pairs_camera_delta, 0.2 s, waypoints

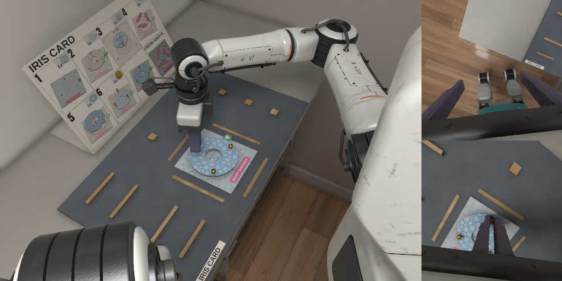R -36 10 883, 2 63 78, 9 -77 63, 9. L -55 240 386, 2 63 77, 1 -77 63, 128. Base. Camera 718, -2 -63 -77

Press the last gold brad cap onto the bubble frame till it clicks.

R: position x=+0 y=+0 z=+0 rotation rx=-0.1 ry=-0.1 rz=+0.1 grip=+12 | L: position x=+0 y=+0 z=-1 | base forward=+0 left=+0 turn_left=+0.0
